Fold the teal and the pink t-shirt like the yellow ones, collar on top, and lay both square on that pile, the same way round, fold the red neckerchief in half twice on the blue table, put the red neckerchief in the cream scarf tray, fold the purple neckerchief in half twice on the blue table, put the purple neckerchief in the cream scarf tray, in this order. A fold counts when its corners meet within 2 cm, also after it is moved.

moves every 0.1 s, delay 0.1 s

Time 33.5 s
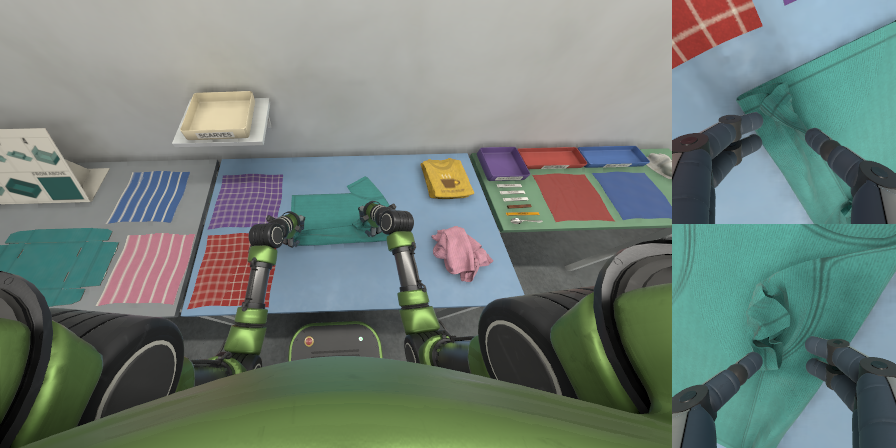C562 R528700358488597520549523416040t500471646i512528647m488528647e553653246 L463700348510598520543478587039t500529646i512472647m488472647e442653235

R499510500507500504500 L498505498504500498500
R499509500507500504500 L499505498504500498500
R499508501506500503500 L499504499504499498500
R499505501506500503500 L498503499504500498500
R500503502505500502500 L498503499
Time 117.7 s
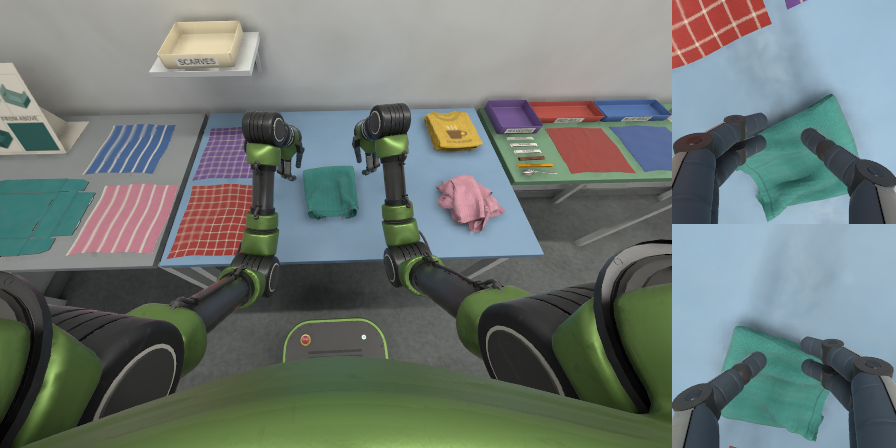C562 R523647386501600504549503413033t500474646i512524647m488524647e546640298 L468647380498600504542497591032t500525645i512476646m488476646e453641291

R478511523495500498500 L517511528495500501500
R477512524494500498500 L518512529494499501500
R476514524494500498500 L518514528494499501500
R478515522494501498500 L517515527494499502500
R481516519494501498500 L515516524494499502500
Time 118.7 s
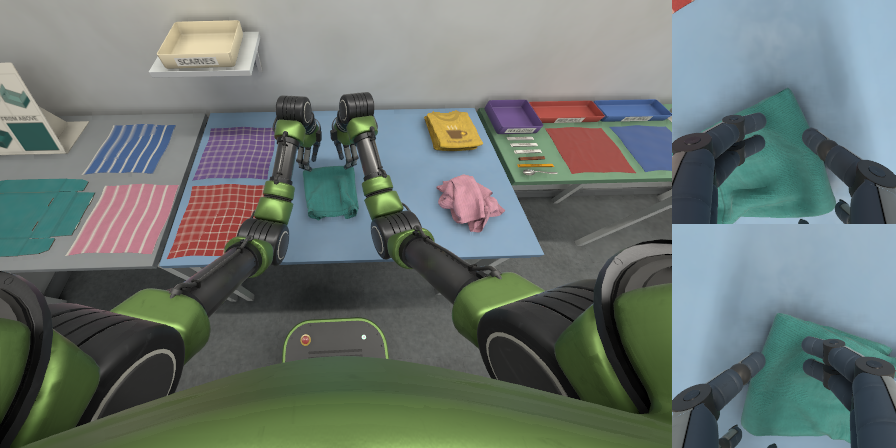C562 R512660397506599490549488413034t500474646i512525647m488525647e541629309 L482660395495599489540512591033t500526645i512475646m488475646e462629304

R500520499 L500519499
R500519499 L500519499
R500517499 L500518499
R500516499 L500517499
R500514499 L500515499
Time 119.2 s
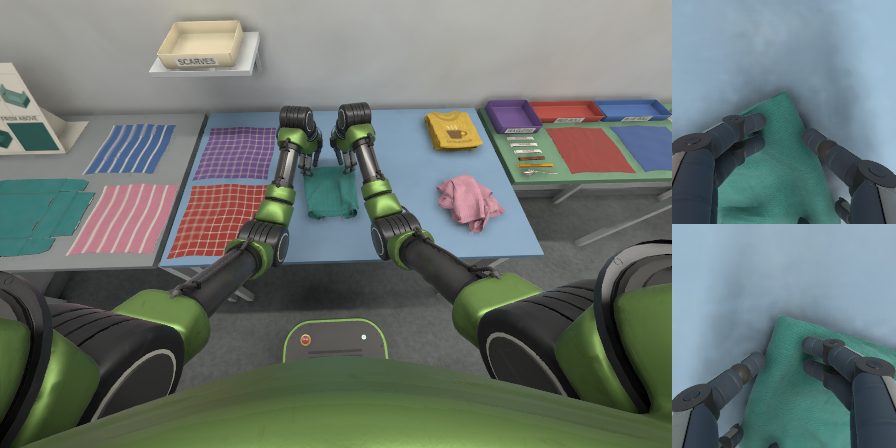C562 R512667398506599489548487413034t500474646i512525647m488525647e541630308 L482667395495599488540513591033t500526645i512475646m488475646e462631303

R500513499 L500512499
L500508499
R500505499
hold
hold
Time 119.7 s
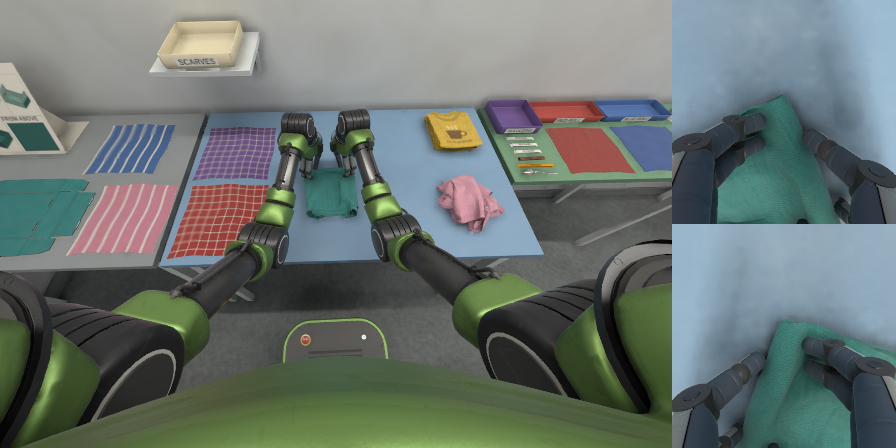C562 R512671398506599489548487413034t500474646i512525647m488525646e541630307 L482672395495599489540512591033t500526645i512476646m488476646e462632302

Ri500501500 Li500499501m500499501
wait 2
R501502498t500502499 L500502498
R501501497t500508498i500495499m500495499 L499502497t500493498i500505499m500505499
R502501497t500516495i500489497m500489497 Lt500484495i500512497m500512497
R502501497t500522491i500483495m500483495 L499501496t500477491i500518494m500518494
R502501497t500520492i500483495m500483495 L499501497t500480492i500517495m500517495
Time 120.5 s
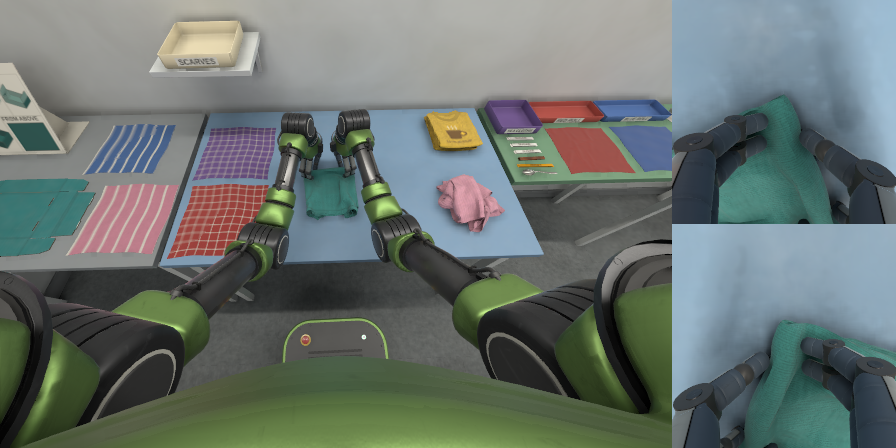C562 R509670401506599489548487413025t500480644i512522645m488522646e538629310 L479671398495599488540513591025t500520644i512479646m488478646e459630305

Rt500514494i500486496m500486496 L499501497t500486495i500514496m500514496
R501500497t500510496i500489497m500489497 L499500497
R502500497t500510496i500489497 L498501496t500490496i500510497m500511497
Rt500511496m500489497 L498501496t500488495i500511496m500512496
R502501497t500512495i500489497m500489496 L498501496
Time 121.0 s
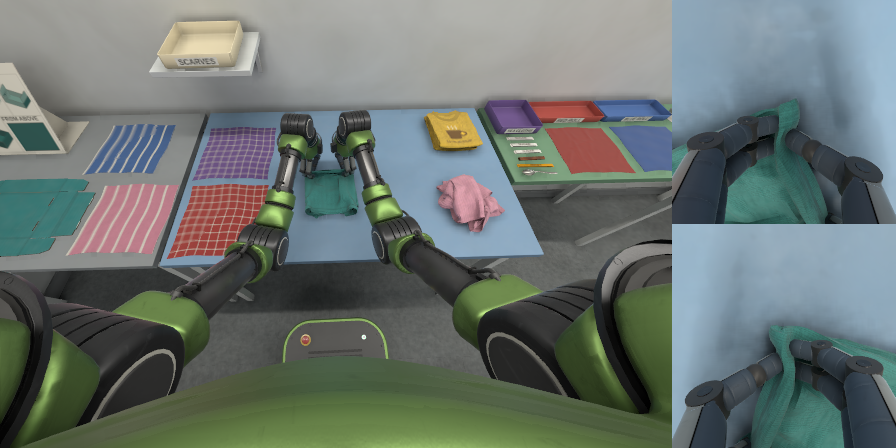C562 R509670400506599489548487413004t500492640i512512643m488512644e538630309 L479670397495599489540512591003t500509641i512489644m488489644e458631304

R502501497m500488496 L498501496i500511496
R502501496t500513494i500489496 Lt500487494
R502501496i500488496 L498501496i500512496m500512495
R502501496t500514494m500488495 L498501496
L498501496
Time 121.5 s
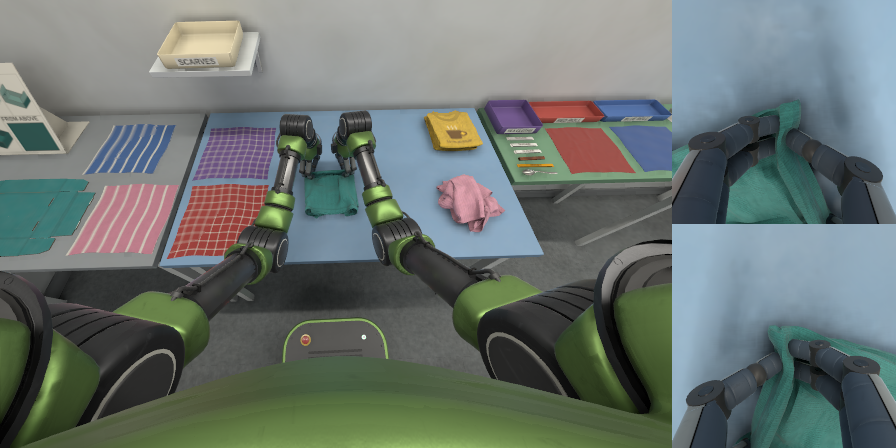C562 R513672396506599489548488413003t500491641i512511644m488511644e542632306 L481672393495599489540512591002t500509641i512490644m488490644e461633301

R502501496 L498501496t500486494
R503502496t500515493i500488495m500487495 L498502496
R503502496 L498502496
Li500512495
Lm500512495
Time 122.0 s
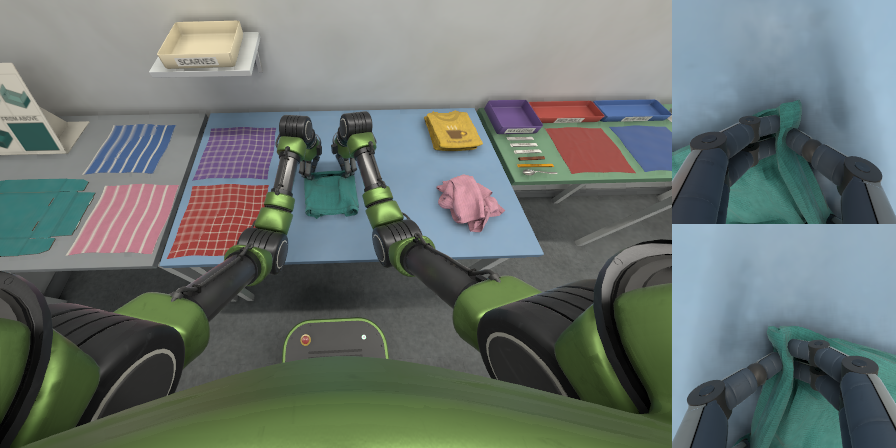C562 R513672395506599489548488413003t500491642i512511644m488511645e542633305 L481672393495599489540512591002t500509641i512490644m488490644e461634300

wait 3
R502501498 L498501498
R502498497501500500500 L498498497501500500500
R502494496502500501500 L498495496502500499500
R502489495503500501500 L498490495t500485493
R502485495503500502500 L498485494503500498500
R502481494504500502500 L499481494504500498500
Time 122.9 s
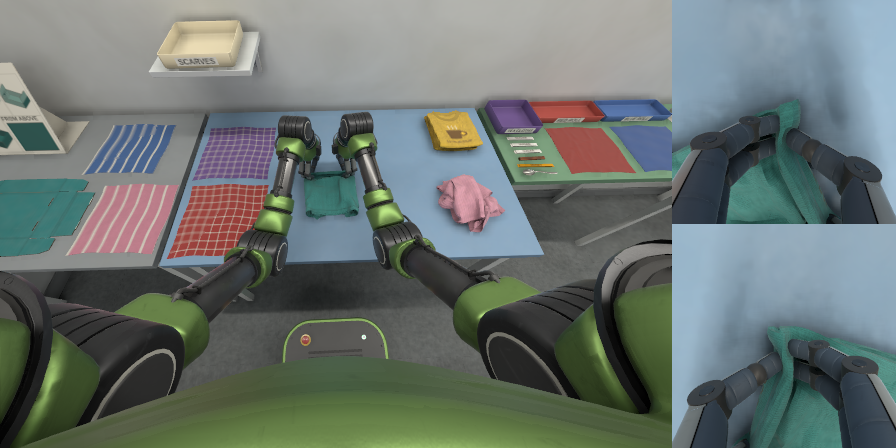C562 R513670394505599491549489413003t500491642i512511644m488511645e543634304 L481671392496599490540511591002t500509642i512490644m488490644e461635298

R502479494504500502500 L499479493504501498500i500513495
R502479494504500502500 L499479494504501498500m500513495
R502479494504500502500 L498480494504501499500
R502482495503500502500 L498482495504500499500
R502485496503500501500 L498485495503500499500
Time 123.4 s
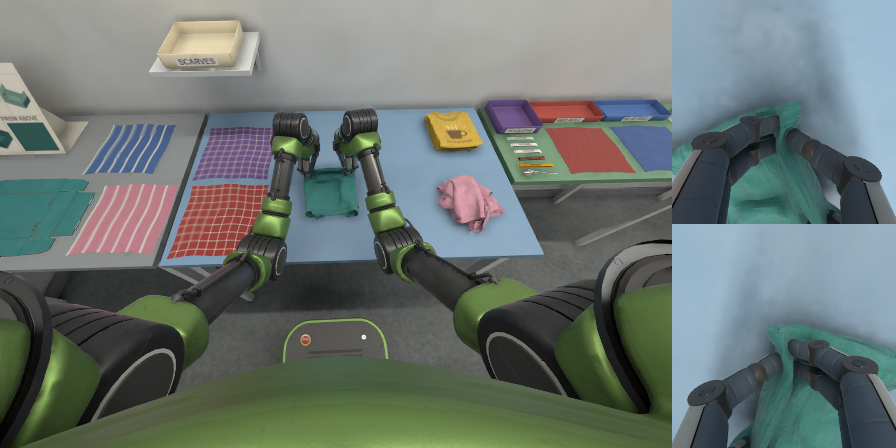C562 R513663393503600496549495413003t500491642i512511644m488511645e543636301 L481663390498600495541505591002t500509642i512490645m488490645e460637296

R502490497502500501500
R502494498 L498494498
hold
hold
hold
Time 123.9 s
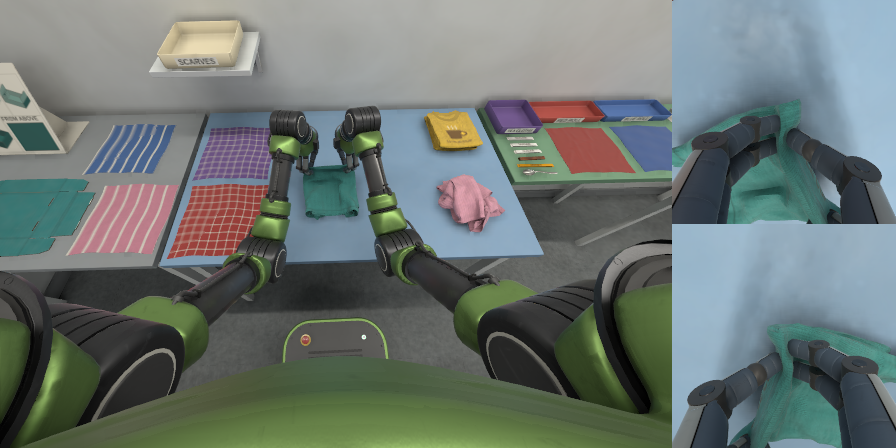C562 R513660392501600498549498413003t500491642i512511644m488511645e544637300 L481660389499600498542502591002t500510642i512490645m488490645e460637295

R502494497501500500500 L499493497501501500500
R502488495502500500500 L499488495502501500500
R502482493503499500500 L500482493504501500500
R502478491504499500500 L500479491504501501500
R502475489504499500500 L500476490505502501500
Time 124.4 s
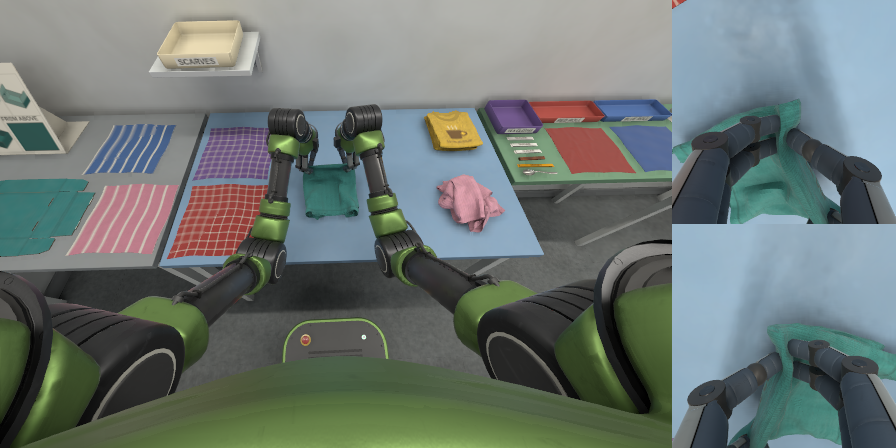C562 R513657391501600500550500413003t500491642i512511644m488511645e544637300 L481657388499600500543500591002t500510642i512490645m488490645e460638295

R502473488505499500500 L500473488505502501500
R502470487505499500500 L501471487505502501500
R502469486506499500500 L501468487506502501500
R502467485506499500500 L501466486506502501500
R502465485507498500500 L501465485507502501500
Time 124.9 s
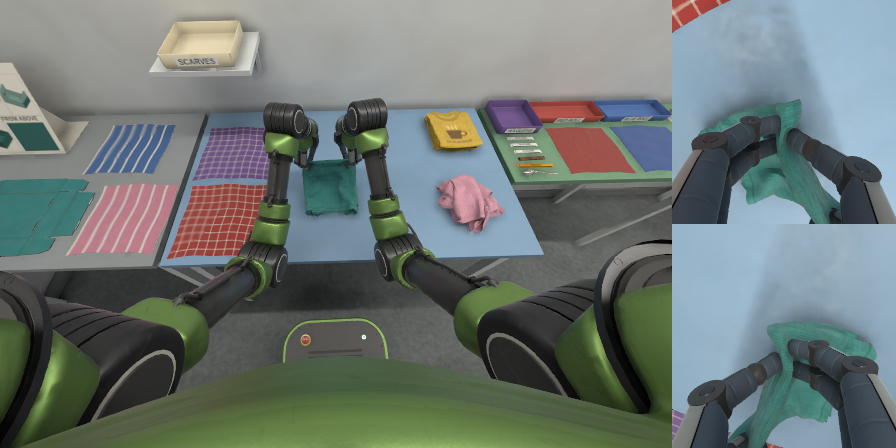C562 R514646386500600507551506414003t500491642i512511644m488511645e544638298 L482646384498600507545494589002t500510642i512490645m488490645e461639293

R502464485507498500500 L501465485507502501500
R503464484508498500500 L501464484507502501500
R503464484508498500500 L501465484507502501500
R503465484508498500500 L501465485508501500500
R503466485507498500500 L501467485508501500500t500484492
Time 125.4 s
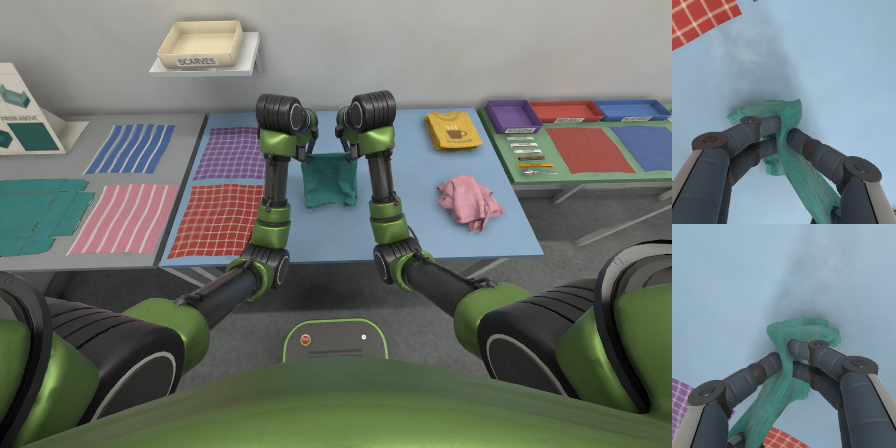C562 R514633381500599517553515416003t500491642i512511644m488511645e543639297 L483633379497599517547487587002t500510642i512490645m488490645e462639292

R503468485507498500500t500516492 L501468486507501500500
R503471486507499500500 L501471486507501501500
R503473487506499500500 L501473488506501501500
R503476489505499500500 L501477489505500501500
R502480490504499500500 L500480490504500501500
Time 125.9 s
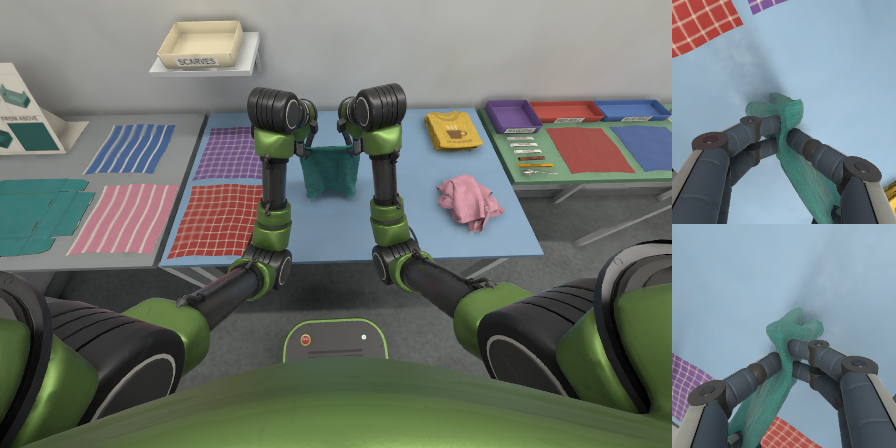C562 R515622376499597526554522419003t500491642i512511644m488511645e543639296 L483622374497597526549479585002t500510642i512490645m488491645e463639292

R502486493503499499500 L500486493503500500500
hold
hold
hold
hold
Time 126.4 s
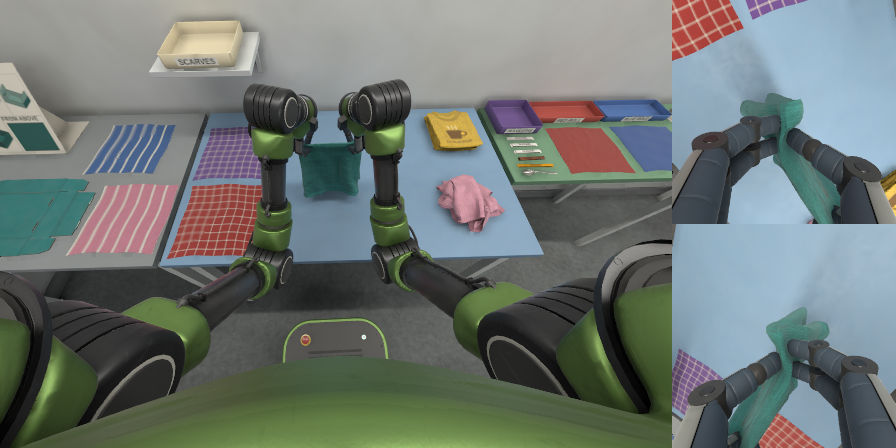C562 R516618375500596529555524420003t500491642i512511644m488511645e542639297 L484618372497596529549476584002t500510642i512490645m488491645e464639293

hold
hold
hold
hold
R500498499
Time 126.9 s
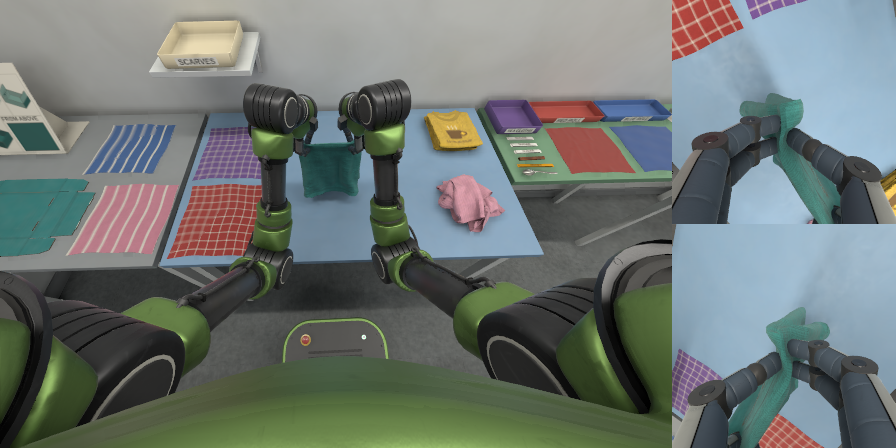C562 R516618375500596529555524420003t500491642i512511644m488511645e542639297 L484618372497596529549476584002t500510642i512490645m488491645e464639293

R500495499e501497501 L499496499e500497501
R500489499e501491500 L499490499e500490501
R501481499e501482500 L499480499e500482501
R501472499e501474502 L499471499e500474502
R501464499e500468504 L500464499e501468505
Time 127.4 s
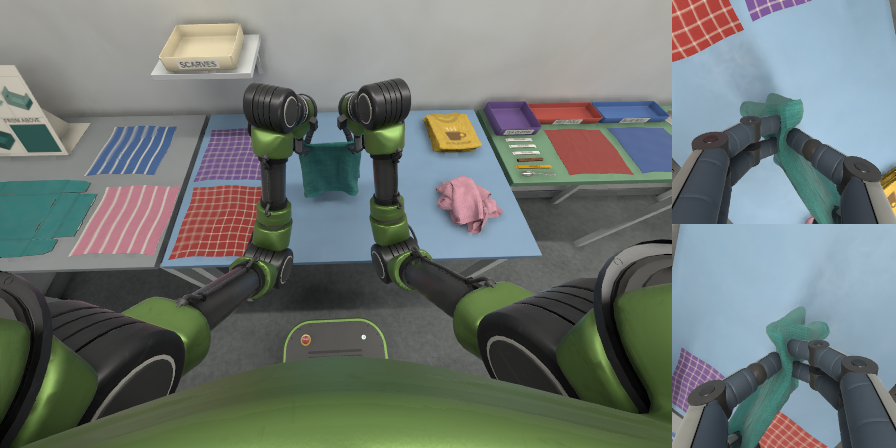C563 R510616374500596529555524420003t500491642i512511644m488511645e535638297 L478616372497596529549476584002t500510642i512490645m488491645e458638293

R501464499i500487495e500468503 L500465499e500468503
R501466499e500468502 L499466499e500468502
R501468499m500487494e501470501 L499469499e499469501
R501469499e501470501 L499469499e499470501
R501470499e501471500 L499470499e499471500
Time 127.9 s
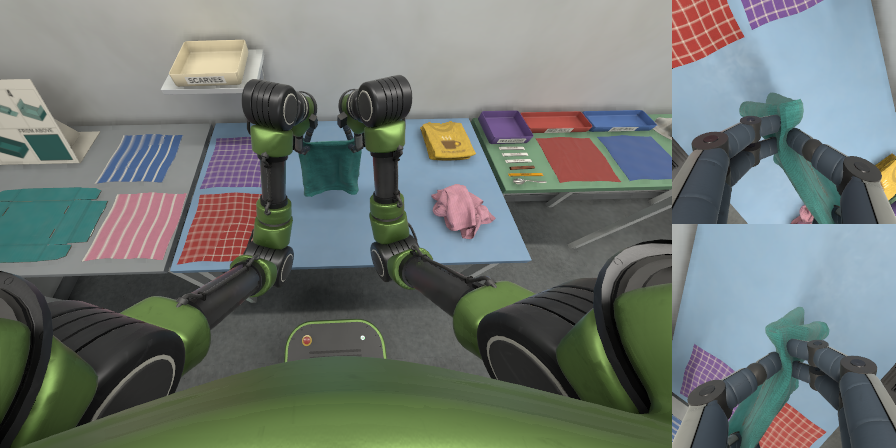C562 R515613372500596529555524420003t500491642i512510645m488511645e540636296 L483613370497596529550476583002t500510642i512490645m488491645e462636292

R501470499e501471500 L499470499e499470500
R501472499e502472498 L499472499e499471498
R501477499e502475496 L499478499e498475496
hold
L499494499
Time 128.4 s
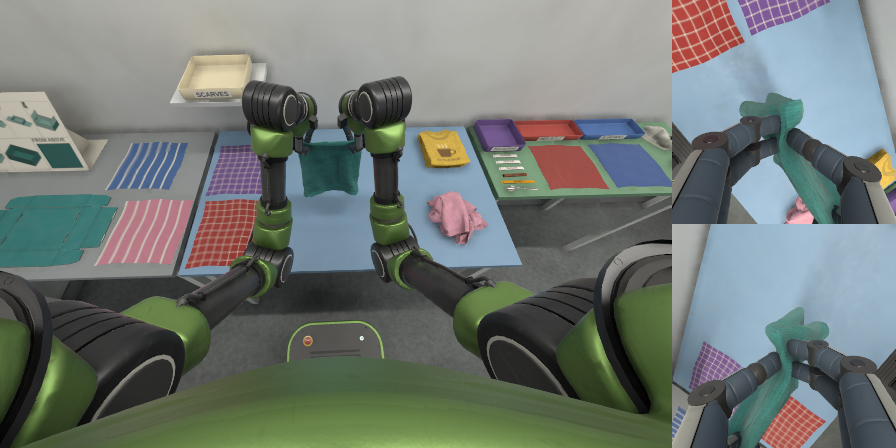C562 R510615378499596529556524421003t500491642i512510645m488511645e537637301 L478615375497596529548476584002t500510642i512490645m488491645e459637296

hold
hold
hold
hold
hold
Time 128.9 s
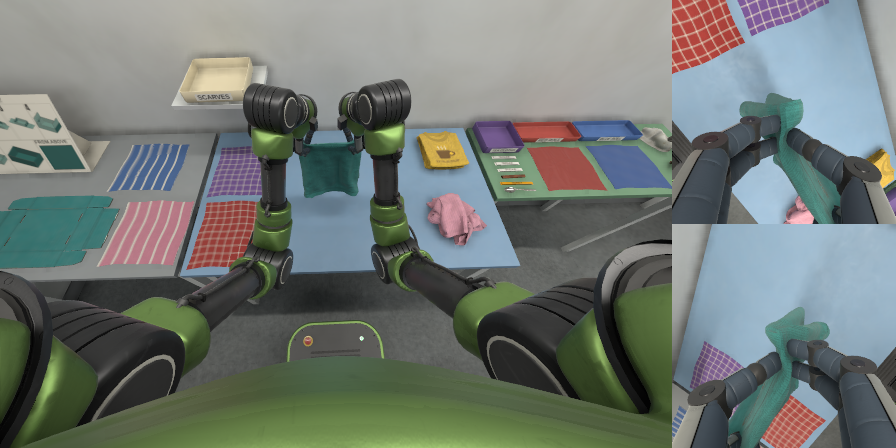C561 R512617378500596529554524419003t500491642i512510645m488511645e537638300 L480617377498596529550476583002t500510642i512490645m488491645e459638297

hold
hold
hold
hold
hold
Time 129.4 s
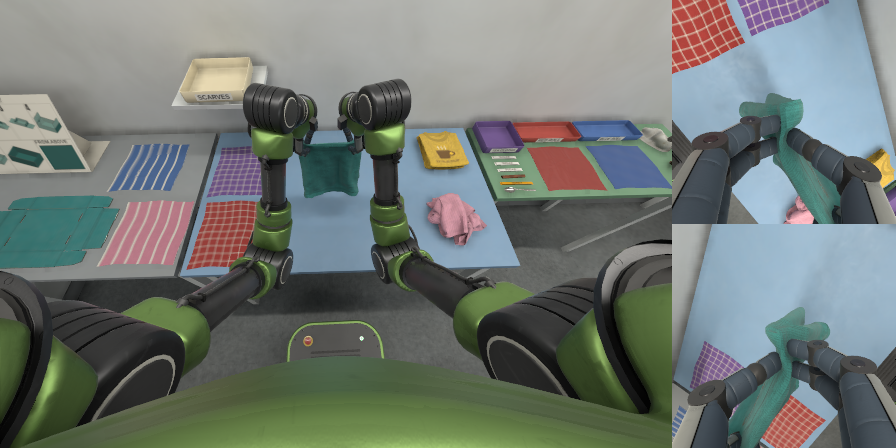C561 R512617378500596529554524419003t500491642i512510645m488511645e537638300 L480617377498596529550476583002t500510642i512490645m488491645e459638297

hold
hold
hold
B500498500
B501492500
B503484500
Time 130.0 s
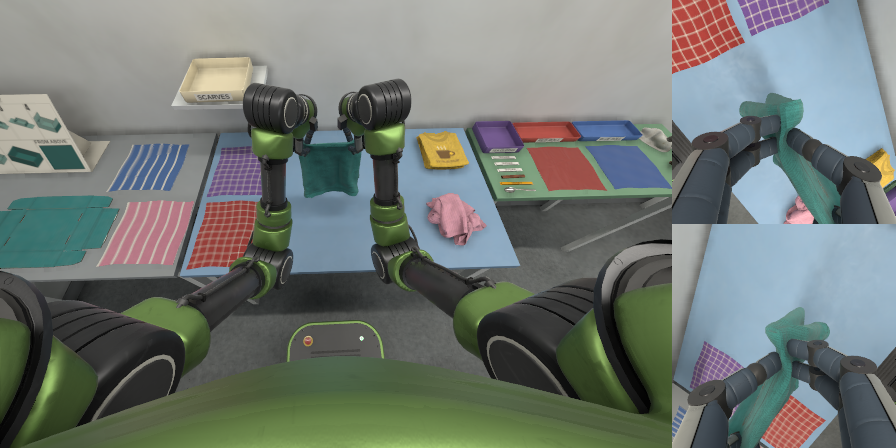C561 R512617378500596529554524419003t500491642i512510645m488511645e537638300 L480617377498596529550476583002t500510642i512490645m488491645e459638297

R503499499 B505475500
R505500500500500501500 L504499500 B507466500
B508458500
B509452500
B510446500
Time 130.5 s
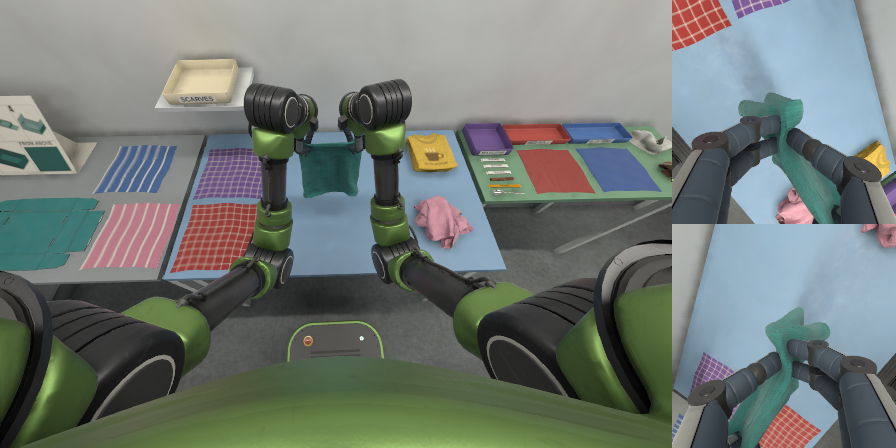C562 R514616376499596529555524420003t500491642i512510645m488511645e539638298 L482616374497596529549476584002t500510642i512490645m488491645e461637294

R501498498 B511441500
B512436500
B513432500
B514428500
B514426500
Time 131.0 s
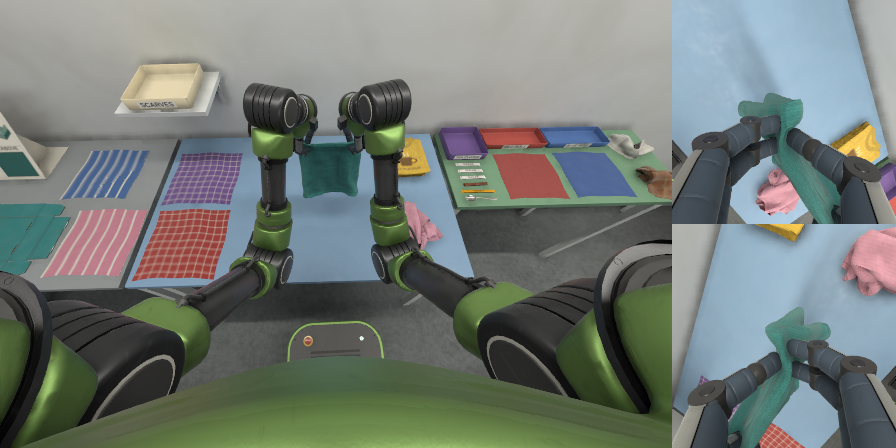C561 R515616379499596529555525420003t500491642i512510645m488511645e538637300 L483616377497596529549476584002t500510642i512490645m488491645e460637297

B514426500
B514426500
B514427500
B513429500
B513433500
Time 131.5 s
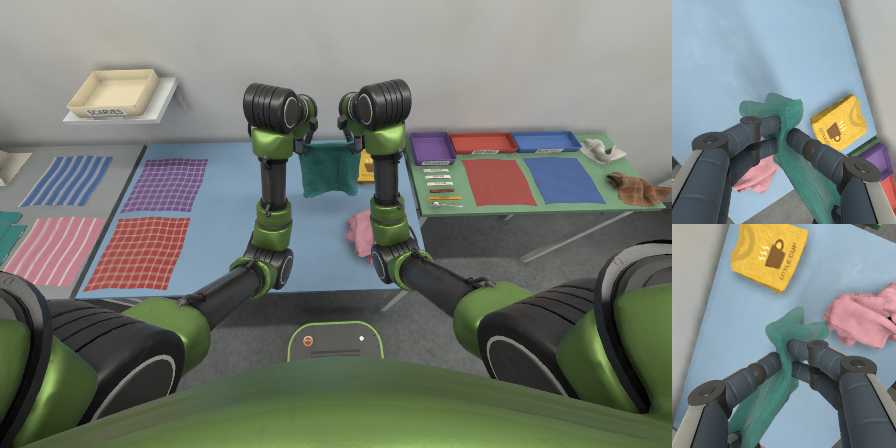C561 R515617379499596529555525420003t500491642i512510645m488511645e538638300 L484617377497596529549476584002t500510642i512490645m488491645e460638297

B512437500
B511441500
B510447500
B509453500
B508461500
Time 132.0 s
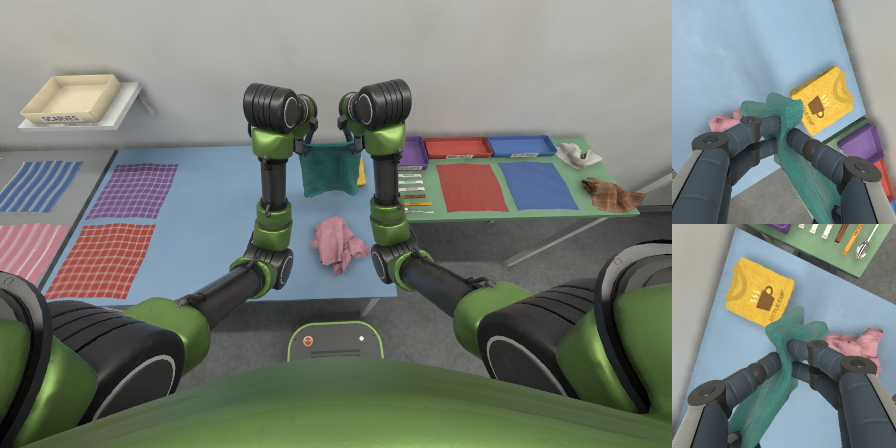C562 R515617376499596529554525420003t500491642i512510645m488511645e537638297 L483617374497596529550476583002t500510642i512490645m488491645e459638294

B506468500
B505477500
B503485500
B501493500
hold
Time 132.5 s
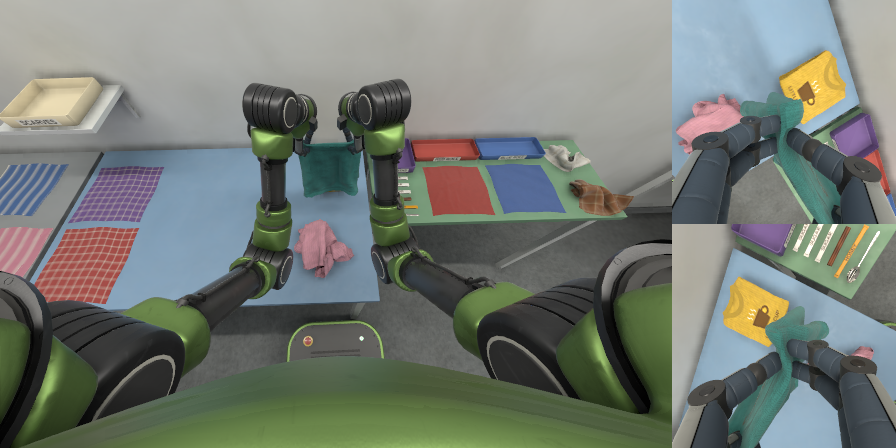C562 R512621377499596529555525420003t500491642i512510645m488511645e537642299 L480621375497596529550476584002t500510642i512490645m488491645e459642296

hold
hold
hold
hold
hold
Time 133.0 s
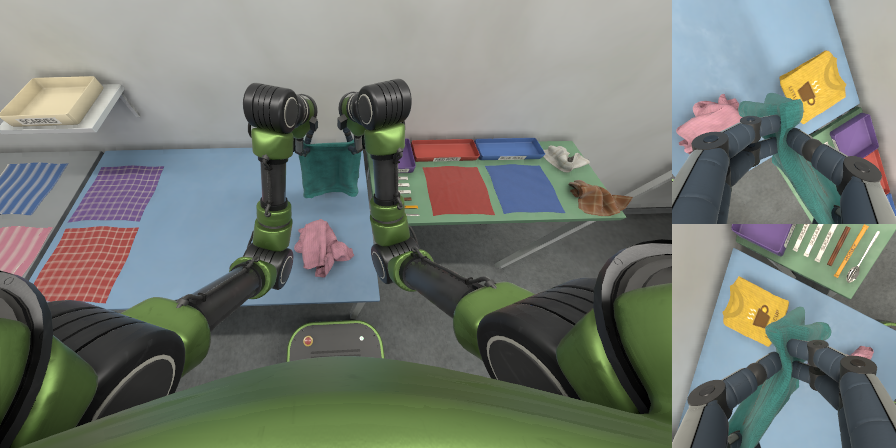C562 R513621377499596529555525420003t500491642i512510645m488511645e538642300 L481621375497596529550476583002t500510642i512490645m488491645e460642296

hold
hold
R500499499 L500499499
R500499499 L500499499
hold
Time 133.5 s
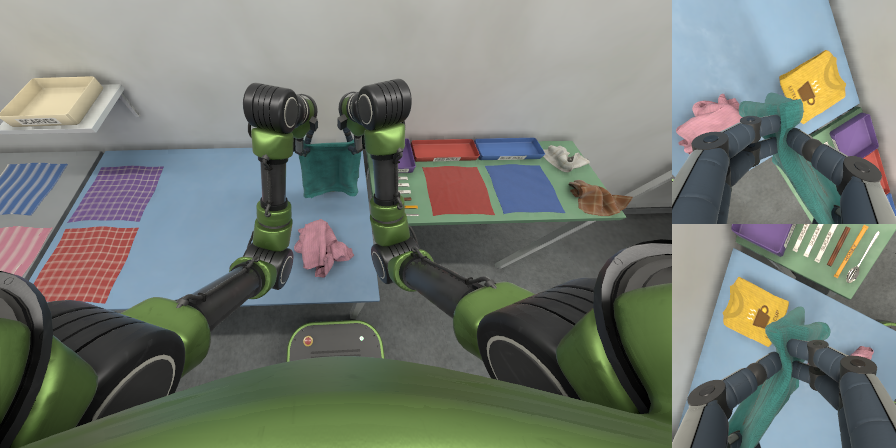C562 R512621377499596529555525420003t500491642i512510645m488511645e538642299 L481621375497596529550476583002t500510642i512490645m488491645e460642296

hold
hold
hold
hold
hold
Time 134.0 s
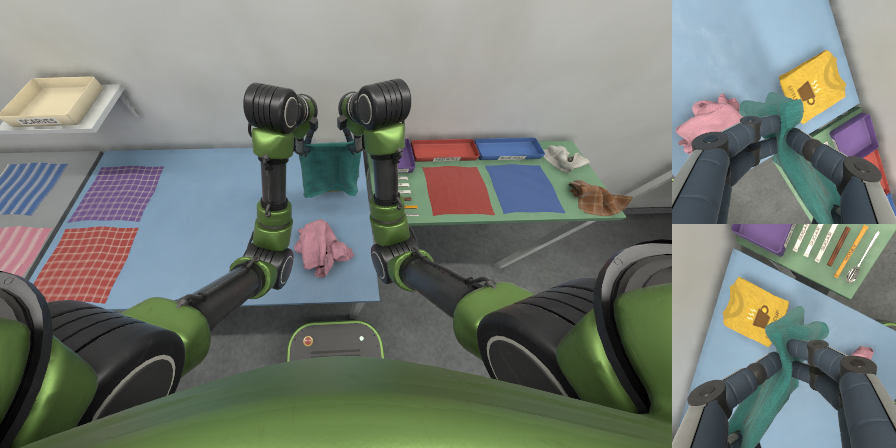C562 R512621377499596529555525420003t500491642i512510645m488511645e538642299 L481621375497596529550476584002t500510642i512490645m488491645e460642296

hold
hold
hold
hold
hold
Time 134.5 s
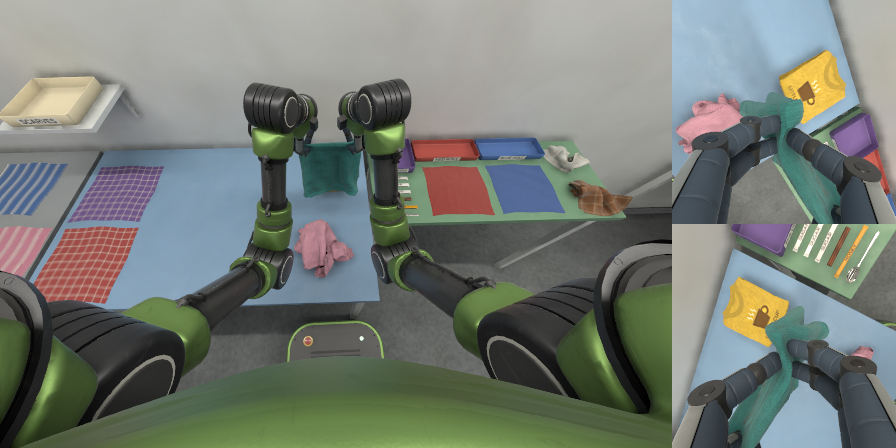C562 R512621377499596529555525420003t500491642i512510645m488511645e538642300 L481621375497596529549476584002t500510642i512490645m488491645e460642296

R501500504501500500500 L500500504501500500500
R501500509503501501500 L500500509503499500500
R502501515505502501500 L500501515505499500500
R502501518506502501500 L500501519506498499500
R502502521507502501500 L501502522507498499500
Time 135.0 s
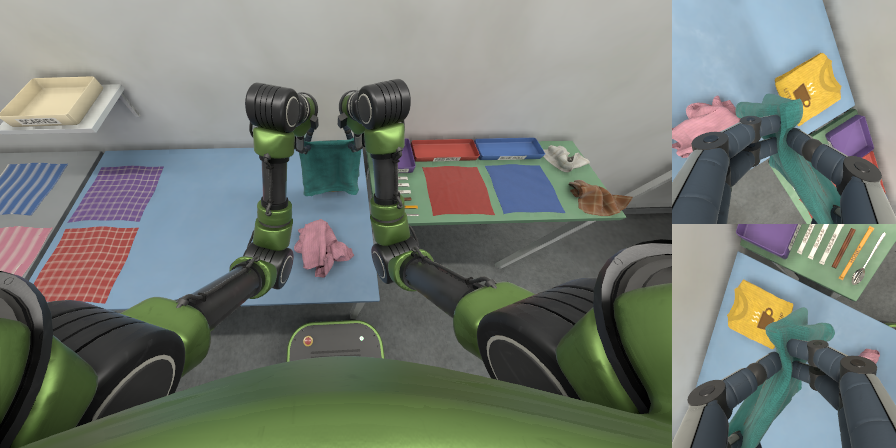C562 R513621380499595532554527420003t500491642i512510645m488511645e538642300 L481621378497595532549474583002t500510642i512490645m488491645e460642296

R502502524507502501500 L501503525507498499500
R502504528508503502500 L501504528508498499500
R502505531508503502500 L501505531509498500500
R502506534509503502500 L500506534509497500500
R502507536510503502500 L500507536510497499500
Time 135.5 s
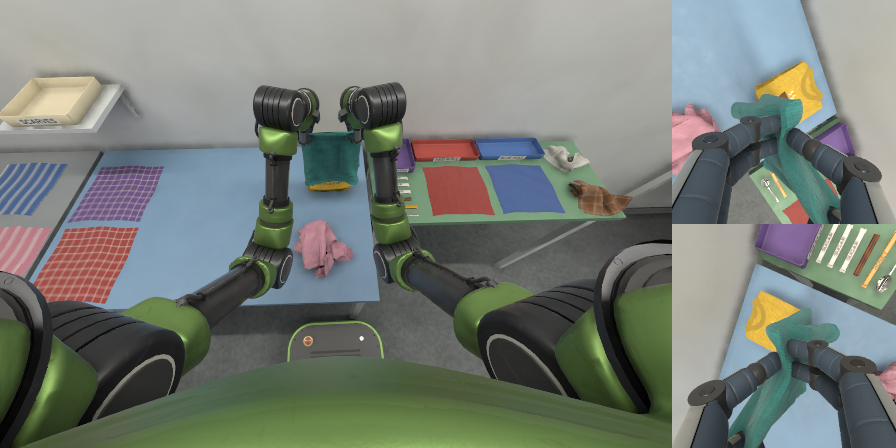C562 R513623391499592540550535421003t500491642i512510645m488511645e539642300 L481623389497591540546466582002t500510642i512490645m488491645e460642296

R501508538510503502500 L500508538510497499500
R501509539510503502500 L499509539510498499500
R500510541510503502500 L499510541510498499500
R500511542510503502500 L498511542510498499500
R499512543510503502500 L498513543510498499500
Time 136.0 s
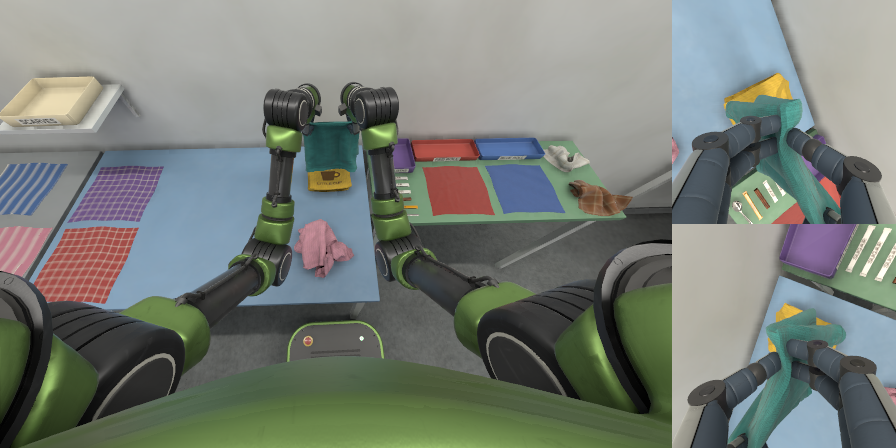C562 R513626406498586551546546424003t500491642i512510645m488511645e540642300 L481626405497586551543455579002t500510642i512490645m488491645e459641297

R499514543510502502500 L498514543510498499500
R500515542510502502500 L498515542510498499500
R500516541509501502500 L498516541510499499500
R500516540509501502500 L498517540509499500500
R500516538508501501500 L498517538508499500500
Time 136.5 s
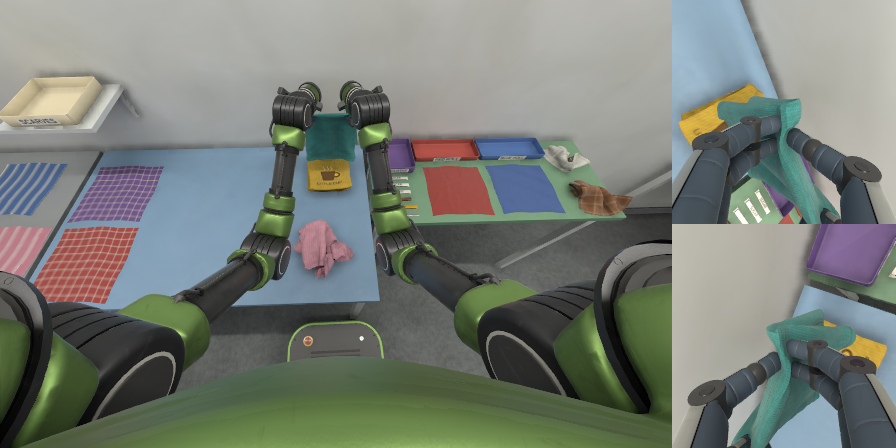C562 R513632423498580561543555429002t500491642i512510645m488511644e541640303 L481632421496579561541446574002t500510642i512491645m488491645e459639300

R500516535508501501500 L498516535507499500500
R500515533507501501500 L498515532507499499500
R500514529506501501500m500487495 L498514529506499499500
R500512525505501501500 L499512525506499499500
R500508517504501501500 L499509517
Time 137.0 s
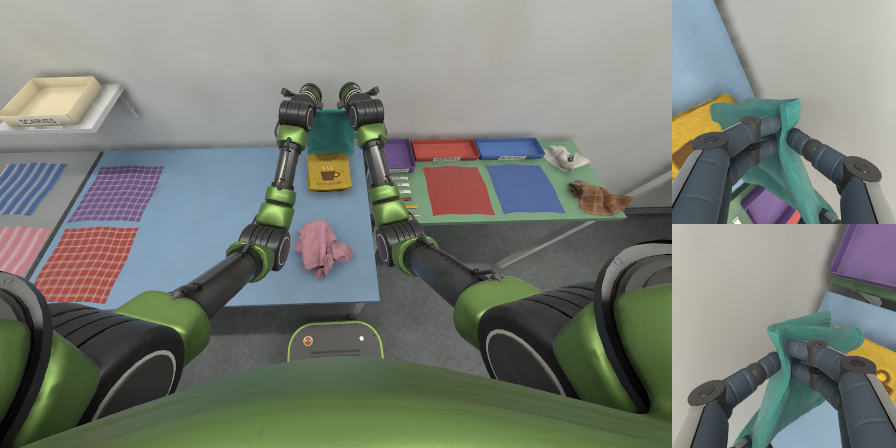C562 R512638437498574567542562433002t500491642i512510645m488510644e541637307 L480638435496574567539440569002t500510642i512491645m488491645e459635304

L499504509
Rt500517492
R501499500
hold
Rm500486494
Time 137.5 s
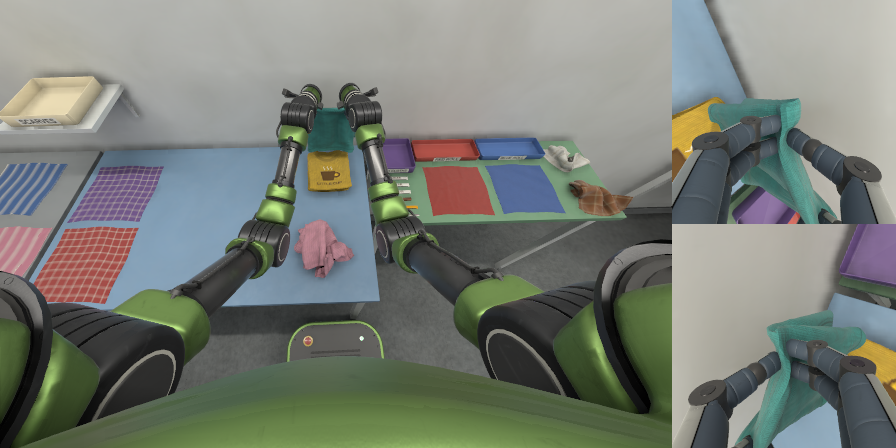C562 R512640440498572569541564435002t500491643i512510645m488510645e541635309 L480640439496572569539437568002t500510642i512491645m488491645e459634306

hold
hold
hold
hold
hold
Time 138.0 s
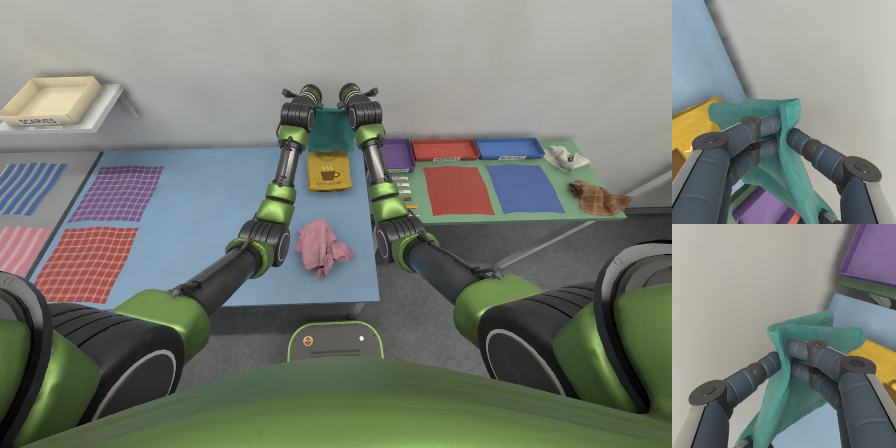C562 R512640440497572569541564435002t500491643i512510645m488510645e541635309 L480640439496572569539437568002t500510642i512491645m488491645e459634306

hold
hold
hold
hold
hold
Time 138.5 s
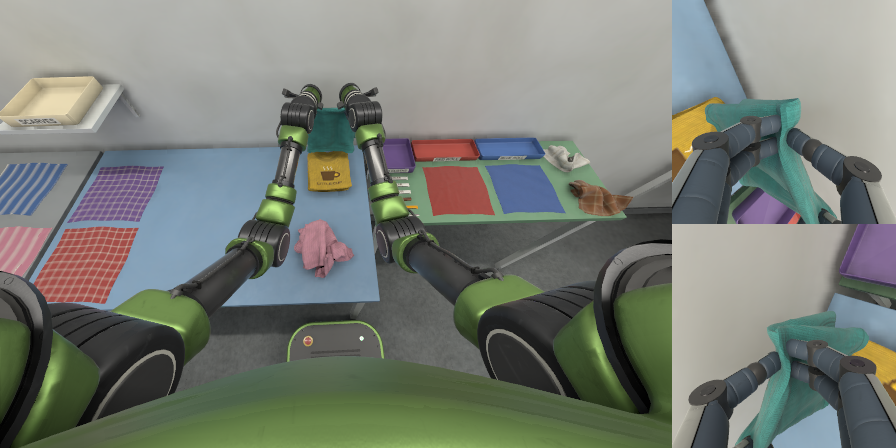C562 R512640440497572569541564435002t500491643i512510645m488510645e541635309 L480640439496572569539437568002t500510642i512491645m488491645e459634306

hold
R500499500 L499499500
R498500505 L497501506
R495503512 L495503512
R493504517 L493505517
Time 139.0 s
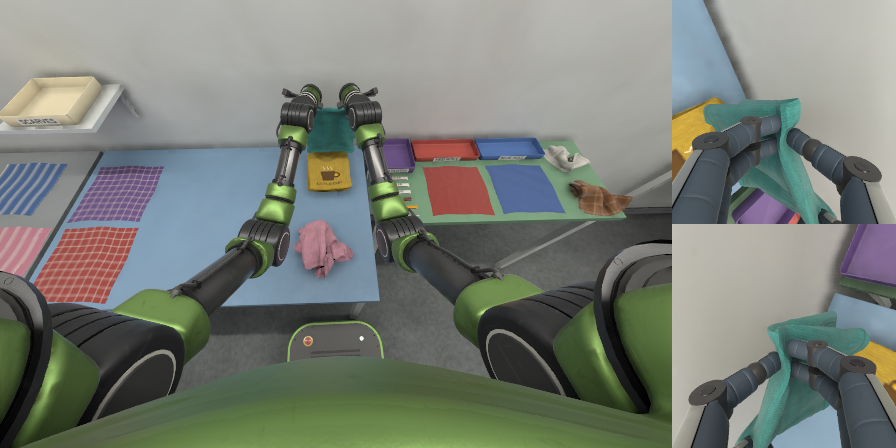C562 R512640441498572569541564435002t500491643i512510645m488510645e540635309 L480640440496572569539437568002t500510642i512491645m488491645e459634307

R493507519500499499500 L492507519500500501500
R493507519 L492507518
R494508517 L493508516500501501500
R495508514 L494508514
R496509510 L494509511
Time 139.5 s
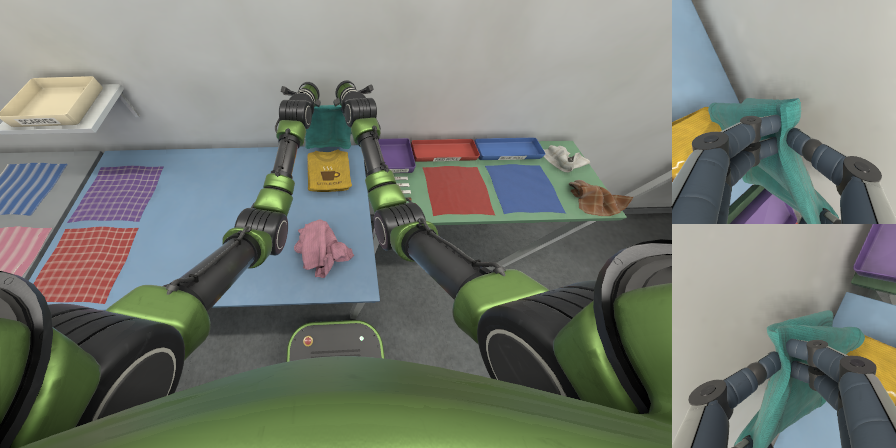C562 R510643448498572569542563435002t500491643i512510645m488510645e539629315 L478643447495572569540438568002t500510642i512491645m488491645e458629311

R497509506 L496509507
R498511503501499499500 L497511503
R499512500 L499512500501501501500
R500513498 L499513498
R500514496 L500515496500501501500
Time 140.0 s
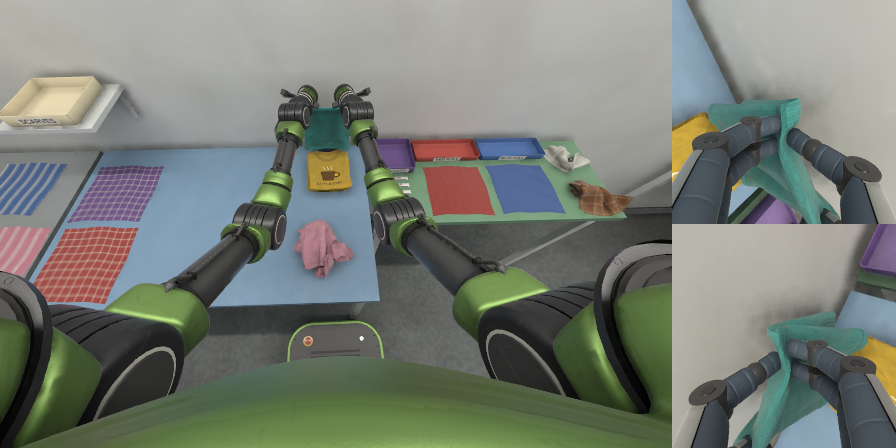C562 R508648451498572569543564436002t500491643i512510645m488510645e538627317 L476648449496572569541438567002t500510642i512491645m488491645e457626313

R500514495500499500500 L500514495500501501500
R500513494 L500513494500501501500
R501512492500499499500 L500511492
R501509488 L500509488500501501500
R501507484 L501506484
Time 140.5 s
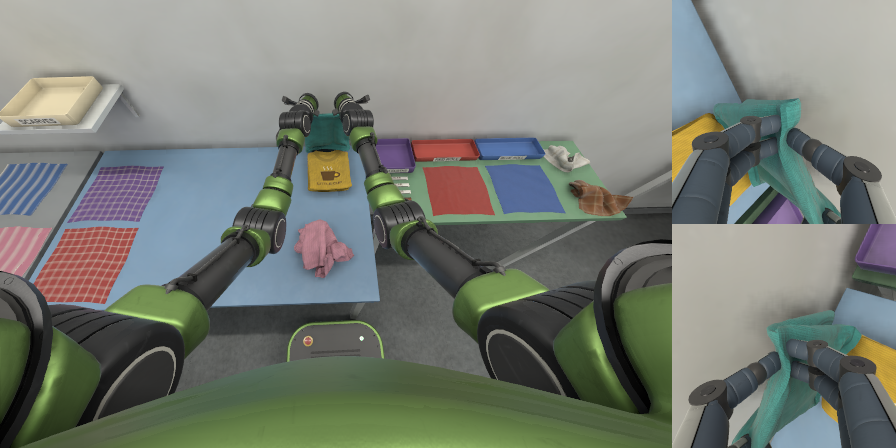C562 R508653449497572569544563436002t500491643i512510645m488510645e539628315 L476653448496572569542439567002t500510642i512491645m488491645e457628312

R501505480 L501505480
R501505475 L501505475
R501504472 L501504472
R501503469 L501504469500501501500
R501503467 L501503467
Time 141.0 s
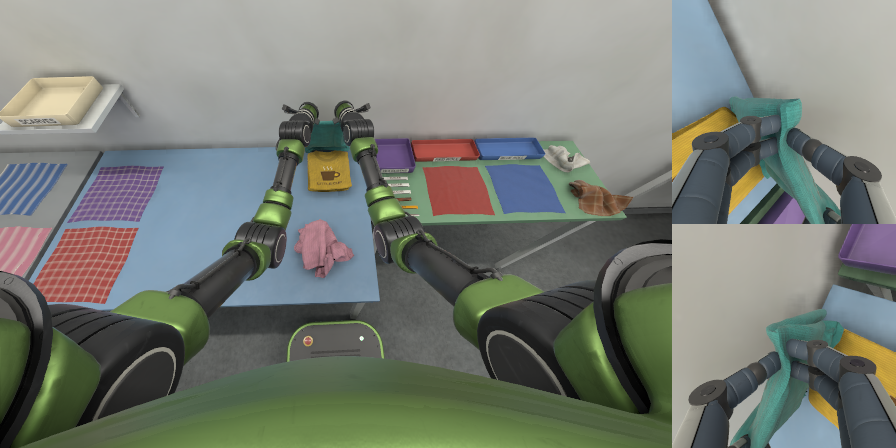C562 R509656442497572570544563436002t500491643i512510645m488510645e540635309 L477656440496572569543439566002t500510642i512491645m488491645e457635305

R502504467500499499500 L501504467
R502505468 L501505468
R502506470 L501506469
R501507472 L500508472
R501509474 L500509474
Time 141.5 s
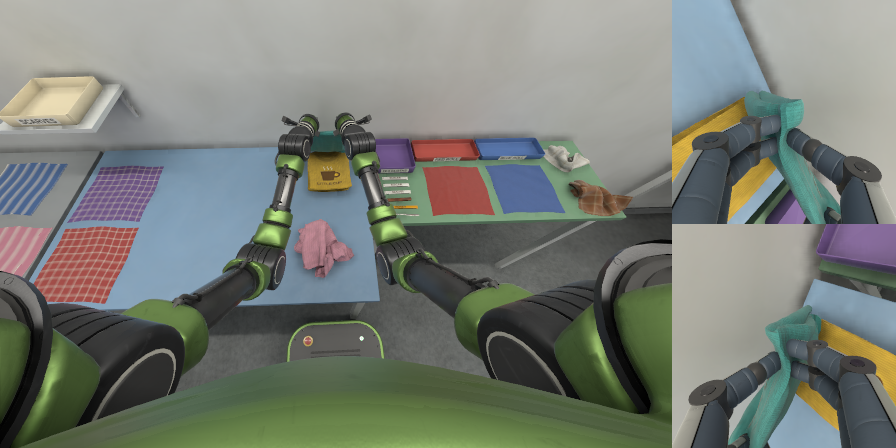C562 R509658430497572569545563437002t500491643i512510645m488510645e541643299 L477658428496572569544439566002t500510642i512491645m488491645e456643295

R501510476 L500510476500501501500
R501512476 L501512476
R501514477 L501514477
R501515478500499499500 L501515478
R501516479 L501515479
